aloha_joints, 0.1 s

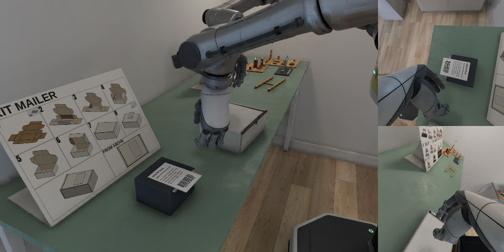R joints 105 29 -101 74 -72 97 -16, 597 -25 959, 4 19 -98, -24 -95 -20, 25, tips 15 27 134, 25 68 136, 6 68 135, -11 68 131. L joints 103 86 -118 97 -68 60 -33, 593 377 957, 43 -54 -72, 42 -59 69, 37, tips 14 -24 134, 25 -77 135, 6 -77 136, -11 -78 132. Torso joints 659. Base. Camera 405 978 1282, 30 -84 -45, -94 -33 0
[1.805, 1.499, -2.061, 1.691, -1.184, 1.050, -0.578, 0.36, 0.014, -0.024, 0.134, 0.025, -0.077, 0.135, 0.006, -0.077, 0.136, -0.011, -0.078, 0.132, 1.839, 0.507, -1.759, 1.293, -1.252, 1.685, -0.283, 0.24, 0.015, 0.027, 0.134, 0.025, 0.068, 0.136, 0.006, 0.068, 0.135, -0.011, 0.068, 0.131, 0.659, 0.000, 0.000, 0.000]

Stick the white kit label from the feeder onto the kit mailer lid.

[1.760, 1.703, -2.085, 1.840, -1.278, 0.870, -0.367, 0.32, 0.014, -0.025, 0.134, 0.025, -0.075, 0.135, 0.006, -0.075, 0.135, -0.011, -0.075, 0.132, 1.839, 0.507, -1.761, 1.289, -1.251, 1.687, -0.280, 0.14, 0.016, 0.033, 0.134, 0.025, 0.062, 0.136, 0.006, 0.063, 0.135, -0.011, 0.063, 0.131, 0.659, 0.000, 0.000, 0.000]
